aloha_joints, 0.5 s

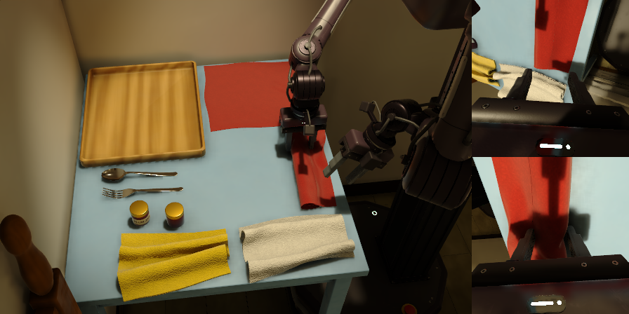R joints 1 23 -52 85 -35 -64 -4, 268 -70 16, 0 0 -100, 100 0 0, 50. L joints 28 33 -128 105 63 -66 -28, 215 100 90, 50 0 -87, -87 0 -50, 58. Torso joints 943. Base. Camera 546 841 1039, -8 -65 -75, -99 12 0
[0.493, 0.583, -2.230, 1.836, 1.100, -1.150, -0.485, 0.52, 0.019, 0.396, -0.912, 1.490, -0.605, -1.113, -0.068, 0.45, 0.943, 0.000, 0.000, 0.000]

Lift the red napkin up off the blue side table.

[0.493, 0.583, -2.230, 1.837, 1.100, -1.151, -0.485, 0.52, 0.019, 0.401, -0.913, 1.491, -0.603, -1.106, -0.070, 0.40, 0.943, 0.000, 0.000, 0.000]
